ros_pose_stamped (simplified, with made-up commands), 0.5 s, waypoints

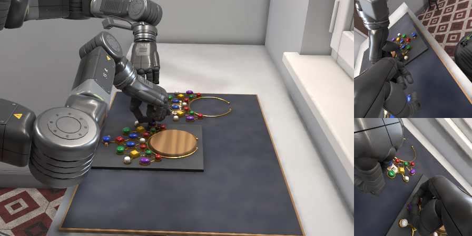R 466 115 22, 1 0 -100, 99 17 1, 0, tips 15 41 105, 19 50 106, 7 46 62, -10 43 55, -22 42 50. L 421 236 46, 0 0 -100, -4 100 0, 7, tips 17 -31 106, 18 -63 108, 6 -43 74, -10 -40 66, -21 -39 60. Base. Camera 556 -702 491, -3 88 -48, 100 4 1
right_pose: {position: {x: 0.4660, y: 0.1145, z: 0.0220}, orientation: {x: 0.645, y: 0.765, z: 0.005, w: 0.002}}
right_gripper: {position: 0.0000}
right_thumb: {thumb_x: 0.0146, thumb_y: 0.0410, thumb_z: 0.1047}
right_index: {index_x: 0.0195, index_y: 0.0504, index_z: 0.1062}
right_middle: {middle_x: 0.0068, middle_y: 0.0456, middle_z: 0.0619}
right_ring: {ring_x: -0.0103, ring_y: 0.0432, ring_z: 0.0555}
right_little: {little_x: -0.0224, little_y: 0.0419, little_z: 0.0503}
left_pose: {position: {x: 0.4208, y: 0.2356, z: 0.0461}, orientation: {x: -0.020, y: 1.000, z: -0.001, w: 0.001}}
left_gripper: {position: 0.0069}
left_thumb: {thumb_x: 0.0174, thumb_y: -0.0311, thumb_z: 0.1065}
left_index: {index_x: 0.0179, index_y: -0.0626, index_z: 0.1077}
left_middle: {middle_x: 0.0063, middle_y: -0.0434, middle_z: 0.0740}
left_ring: {ring_x: -0.0101, ring_y: -0.0404, ring_z: 0.0658}
left_little: {little_x: -0.0215, little_y: -0.0387, little_z: 0.0595}
base: {forward: 0.0000, left: 0.0000, turn_left: 0.000}

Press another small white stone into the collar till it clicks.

right_pose: {position: {x: 0.4679, y: 0.1122, z: 0.0308}, orientation: {x: 0.644, y: 0.765, z: 0.001, w: 0.000}}
right_thumb: {thumb_x: 0.0184, thumb_y: 0.0477, thumb_z: 0.1023}
right_index: {index_x: 0.0204, index_y: 0.0447, index_z: 0.1039}
right_middle: {middle_x: 0.0068, middle_y: 0.0443, middle_z: 0.0629}
right_ring: {ring_x: -0.0102, ring_y: 0.0428, ring_z: 0.0572}
right_little: {little_x: -0.0219, little_y: 0.0422, little_z: 0.0513}
left_pose: {position: {x: 0.4213, y: 0.2353, z: 0.0462}, orientation: {x: -0.017, y: 1.000, z: -0.003, w: -0.003}}
left_gripper: {position: 0.0082}
left_thumb: {thumb_x: 0.0174, thumb_y: -0.0297, thumb_z: 0.1067}
left_index: {index_x: 0.0177, index_y: -0.0627, index_z: 0.1085}
left_middle: {middle_x: 0.0063, middle_y: -0.0435, middle_z: 0.0738}
left_little: {little_x: -0.0208, little_y: -0.0388, little_z: 0.0591}
base: {forward: 0.0002, left: -0.0001, turn_left: -0.001}
